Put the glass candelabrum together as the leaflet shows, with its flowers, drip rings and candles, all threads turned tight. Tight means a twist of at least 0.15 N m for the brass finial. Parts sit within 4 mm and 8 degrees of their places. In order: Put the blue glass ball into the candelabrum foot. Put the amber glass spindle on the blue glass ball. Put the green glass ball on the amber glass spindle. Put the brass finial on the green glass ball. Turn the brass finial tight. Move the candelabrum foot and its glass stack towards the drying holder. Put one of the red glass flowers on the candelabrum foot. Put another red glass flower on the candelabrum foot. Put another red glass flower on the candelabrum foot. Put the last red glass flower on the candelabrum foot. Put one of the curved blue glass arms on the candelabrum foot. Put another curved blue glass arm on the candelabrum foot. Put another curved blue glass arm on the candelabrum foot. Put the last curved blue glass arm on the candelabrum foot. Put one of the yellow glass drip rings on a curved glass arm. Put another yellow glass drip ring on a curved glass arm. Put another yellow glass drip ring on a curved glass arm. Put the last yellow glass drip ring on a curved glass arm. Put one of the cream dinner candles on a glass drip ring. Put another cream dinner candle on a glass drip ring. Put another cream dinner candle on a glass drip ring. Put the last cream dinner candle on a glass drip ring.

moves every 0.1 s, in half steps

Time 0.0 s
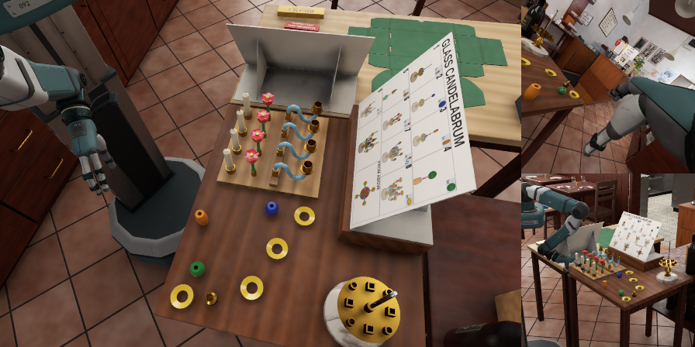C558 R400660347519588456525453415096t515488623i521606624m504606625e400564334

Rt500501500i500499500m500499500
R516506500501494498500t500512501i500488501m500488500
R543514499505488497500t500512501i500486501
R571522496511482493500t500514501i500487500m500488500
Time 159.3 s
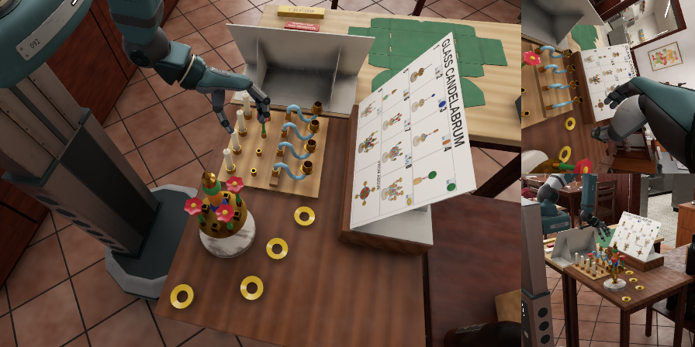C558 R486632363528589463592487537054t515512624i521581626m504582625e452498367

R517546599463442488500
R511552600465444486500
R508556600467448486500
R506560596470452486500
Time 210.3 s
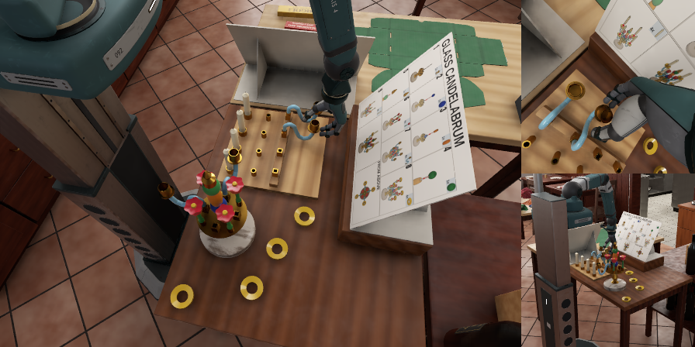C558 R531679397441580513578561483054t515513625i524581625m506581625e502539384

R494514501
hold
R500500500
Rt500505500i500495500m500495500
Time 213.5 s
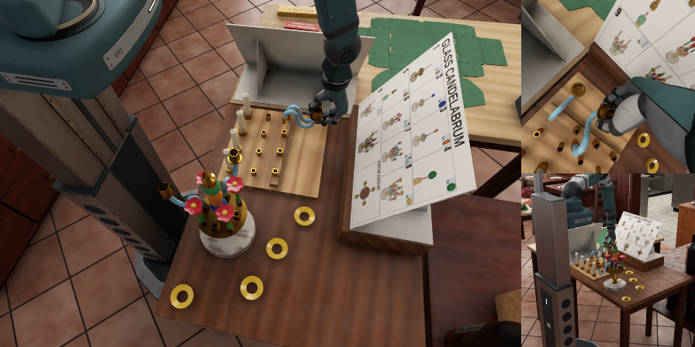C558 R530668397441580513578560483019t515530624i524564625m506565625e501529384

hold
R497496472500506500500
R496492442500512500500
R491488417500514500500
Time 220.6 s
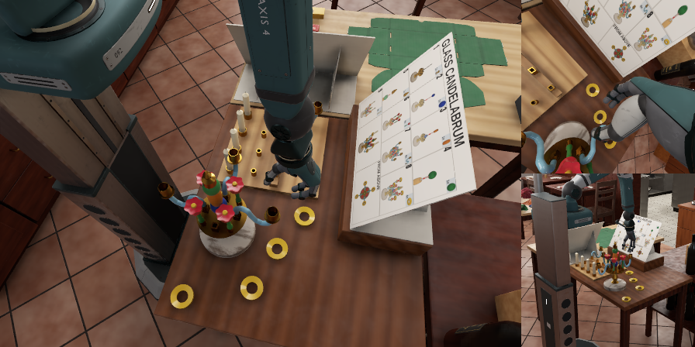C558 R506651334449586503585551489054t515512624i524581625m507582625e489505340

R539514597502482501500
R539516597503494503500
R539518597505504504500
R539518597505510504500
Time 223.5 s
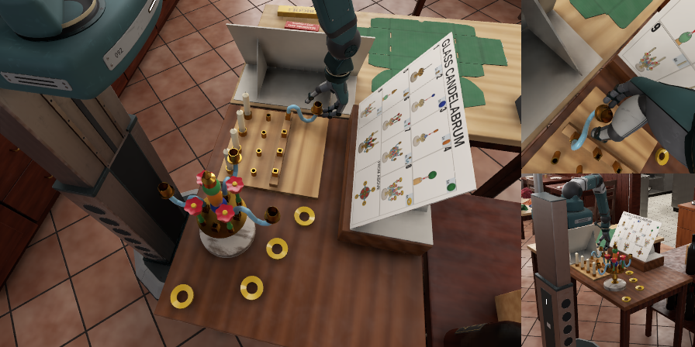C558 R534678414441580513578560483054t515512624i524581625m507582625e499543394

R494514501
hold
hold
Rt500505500i500495500m500495500
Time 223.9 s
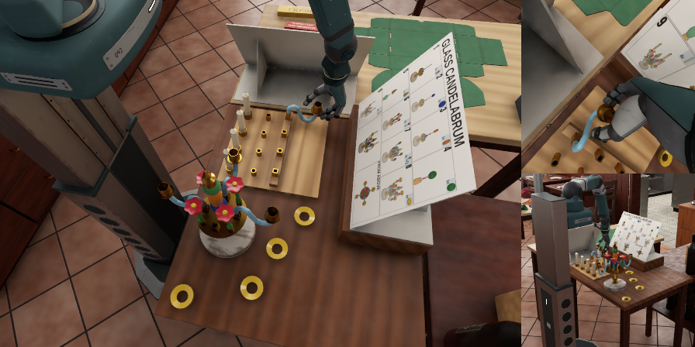C558 R534680414441580513578560483054t515513624i524581625m507581625e499545395

hold
Rt500505500i500495500m500495500
Rt500504500i500495500m500495500
Rt500504500i500495500m500495500
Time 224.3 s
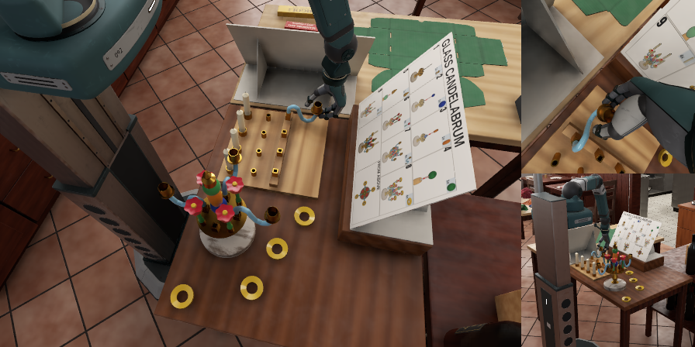C558 R534680414441580513578560483041t515519625i524574625m507574625e499545395

Rt500504500i500495500m500495500
Rt500504500i500495500m500495500
Rt500505500i500495500m500495500
Rt500505500i500495500m500495500
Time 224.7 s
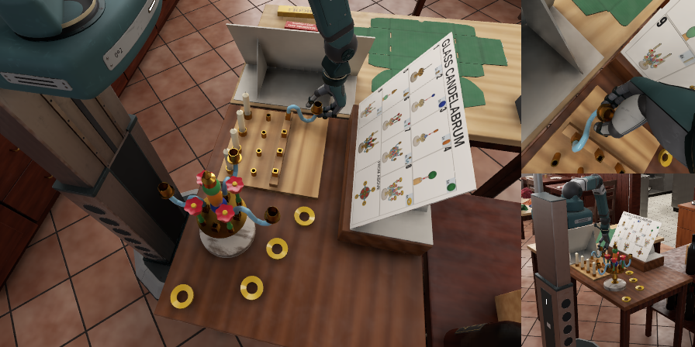C558 R534680414441580513578560483029t515524625i524568625m507568625e499545395

Rt500505500i500495500m500499500
Rt500505500i500494500
Rt500501500i499499500m500499500
Rt500504499i499497499m500497499
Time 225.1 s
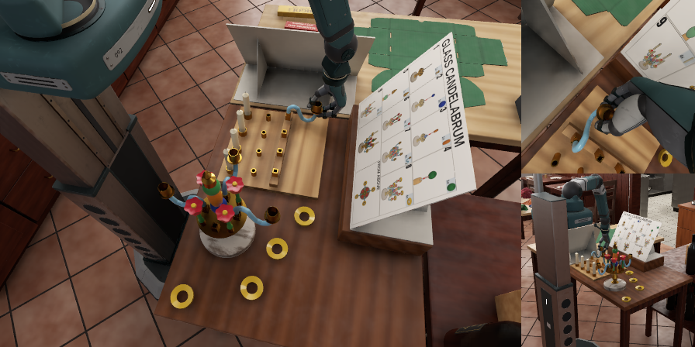C558 R534680414441580513578560483025t515526625i524566626m507567626e499545395

Rt501508497i499495498m499495498
Rt501509497
Rt500506499i499496499m500496499
R500496500
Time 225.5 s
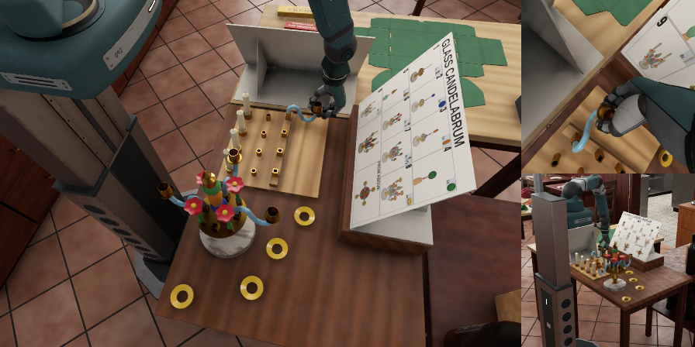C558 R534680414441580513578560483022t515529624i524565625m506566625e499545395

R500486500t500504499
R500476500t500505499
R501470498
R501468498
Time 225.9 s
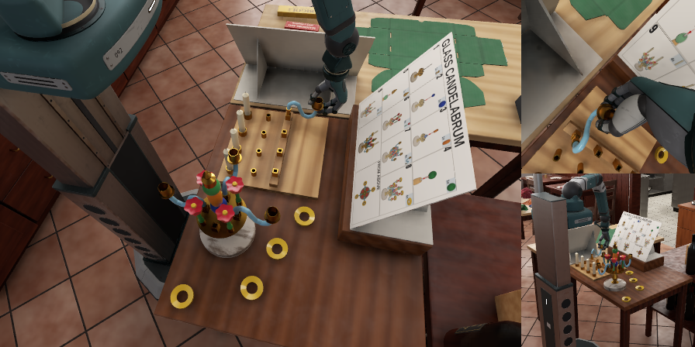C558 R534675414441580513578560483021t515529624i524565625m506566625e499541395

R500464500t500506499i499495499
R500464500i499495499m500496499
R500470500t501507498i499494498
R500478500
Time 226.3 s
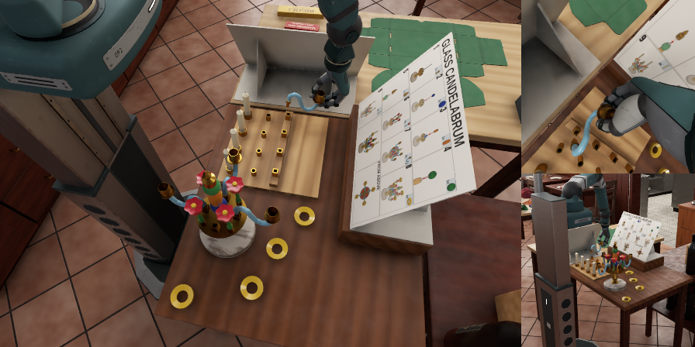C558 R534669414441580513578560483019t515530624i524564625m506565625e499534394

hold
R500496500
hold
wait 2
R494480479500504500500
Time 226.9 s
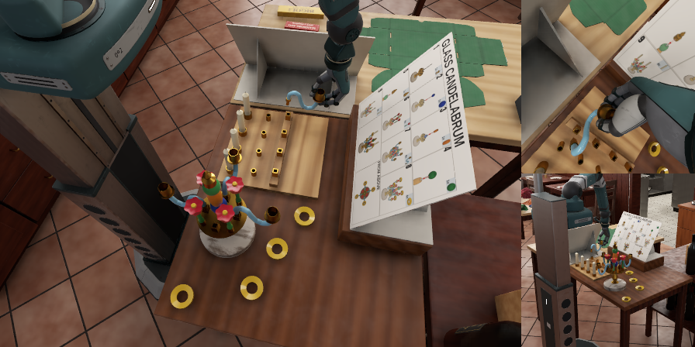C558 R534668414441580513578560483019t515530623i524564625m506565625e498533394

R486460457500510500500
R477448434500514500500
R467446418500518500500
R462446411500520500500
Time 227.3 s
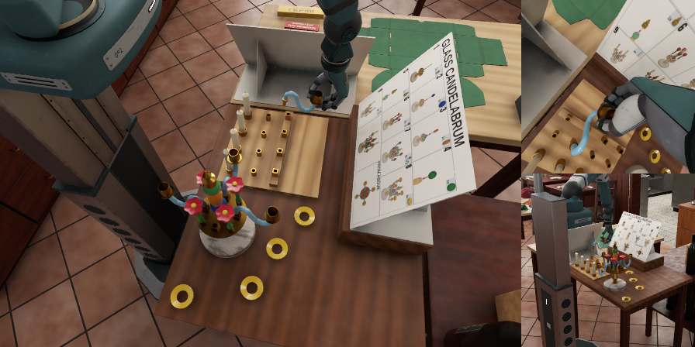C558 R529658402444580519577559475019t515530623i524564625m506565625e498519386

R461450408500522500500
R460452407500524500500
R460454407500526500500
R458456406500528500500
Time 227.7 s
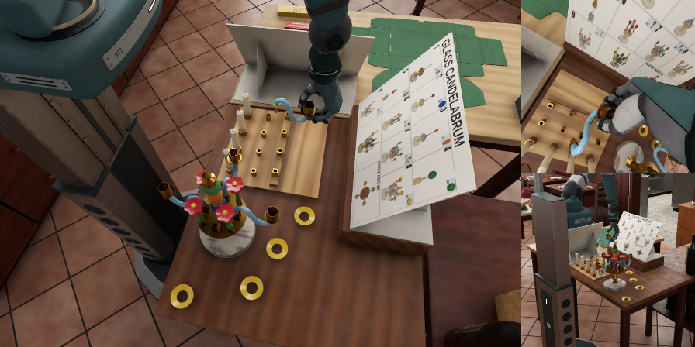C558 R521647382449581529572559462019t515530623i524564625m506565625e494506373

R457460405500530500500
R454462405500530500500
R454462405500532500500
R454464405500534500500
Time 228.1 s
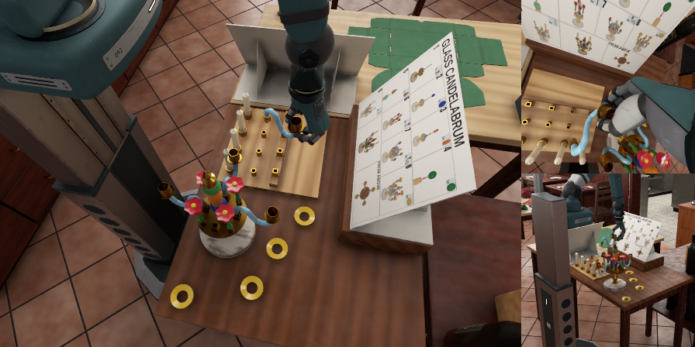C558 R512639362458582540562558446019t515530623i524564625m506565625e487495358

R452466404500534500500
R451470402500536500500t500505499m500496498
R450472404500536500500
R450474404500536500500
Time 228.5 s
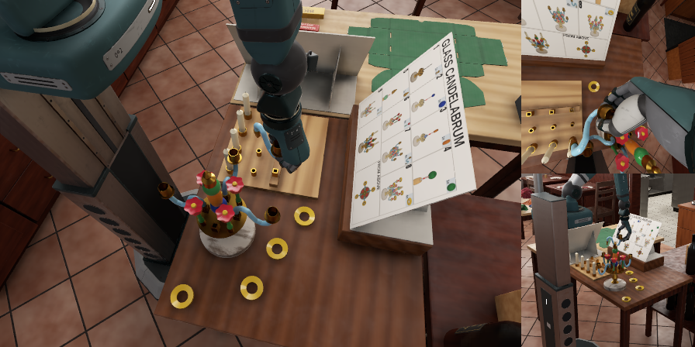C558 R502632342471582549546557432019t515530623i524564625m506565625e478488343

R448476405500538500500
R447480407500538500500
R447482407498538499500
R444486407498538499500
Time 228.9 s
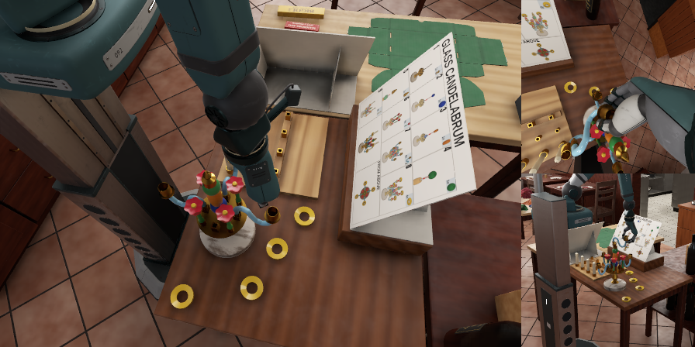C558 R491628323486582555525557422019t515530623i524564625m506565625e466484331

R441490408500536500500
R439494408500536500500
R437500407498538499500
R433510411498538499500
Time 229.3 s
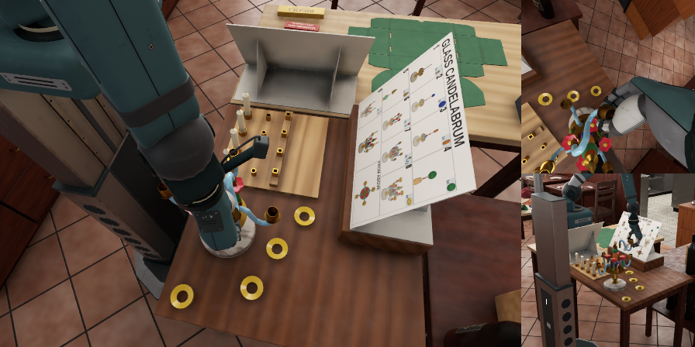C558 R479626303503583556502556417019t515530623i524564625m506565625e455484320

R429520416498534499500
R429538426498532499500
R431556445498528499500
R441574477498522499500
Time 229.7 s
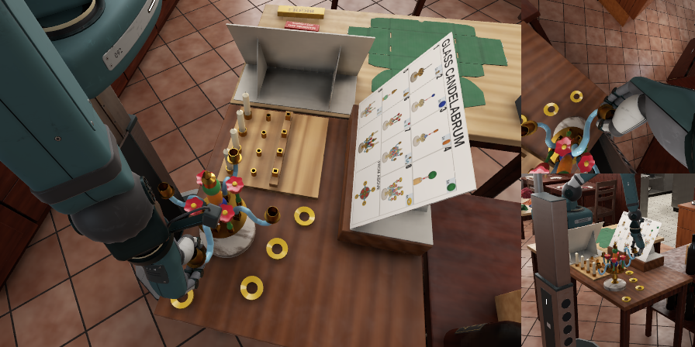C558 R465634288517583553483556419019t515530623i524563625m506565625e447490308

R457584508498514499500
R475580534500504500500
R489566545500498500500
R497546539498496499500
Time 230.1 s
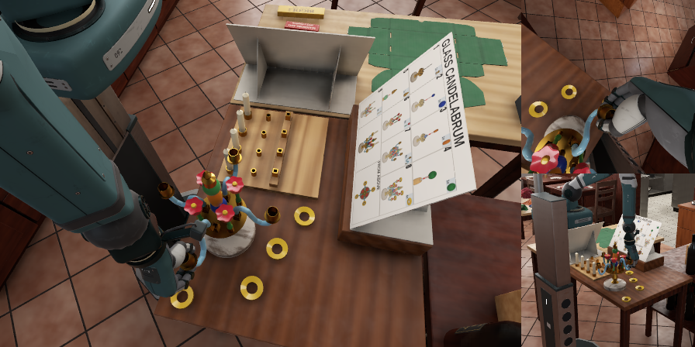C558 R459650294519583552479556420019t515530623i524563625m506565625e448503299

R500526526498496499500
R501512514
hold
R500500500
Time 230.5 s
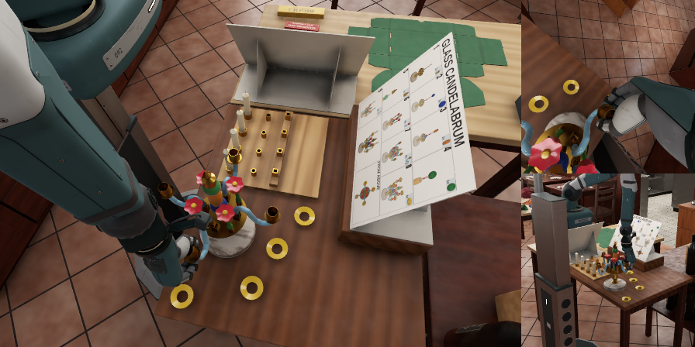C558 R459654297519583552480555419019t515530623i524563625m506565625e450507297

hold
hold
hold
R500502500502500501500
R500506500502502501500
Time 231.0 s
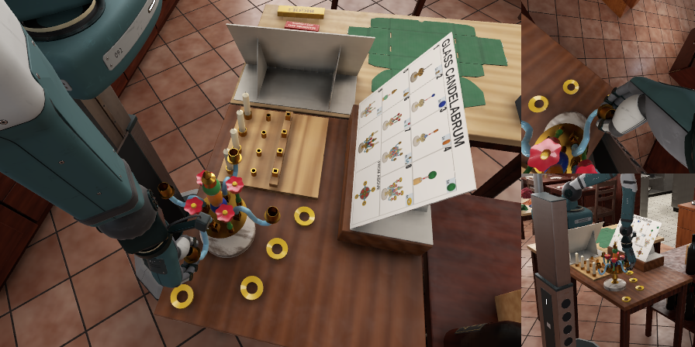C558 R459654297519583553480556419019t515530623i524563625m506565625e450507297

R500510500
R500512500
R500510500
R500510500
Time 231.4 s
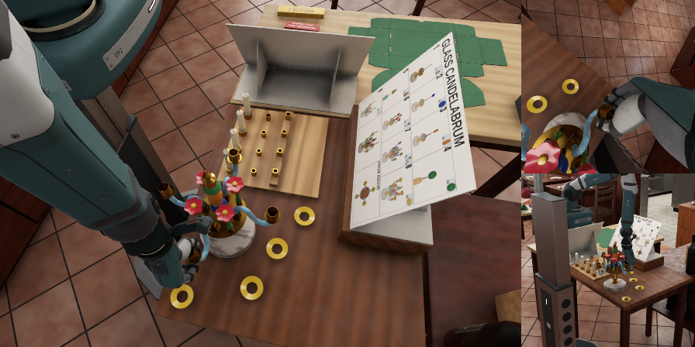C558 R459657297519583553480556420019t515530623i524563625m506565625e450509296

hold
hold
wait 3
Rt501504500i500497500
R498500499t501502500i500498500m500498499
